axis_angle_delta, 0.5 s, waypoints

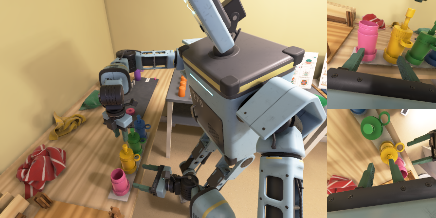R 458 -38 204, 0 0 -100, -65 76 0, 36. L 412 86 72, 78 -60 -17, -61 -79 -1, 80. Base. Camera 445 464 718, -26 -75 -61, -95 32 1

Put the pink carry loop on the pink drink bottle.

right position: 2.3 -12.0 -2.6; rotation: -0.04 0.17 -0.98 2.4; gripper: 7.3
left position: 2.5 3.9 0.0; rotation: 0.30 0.29 0.91 0.1
base: 0.0 0.0 0.0
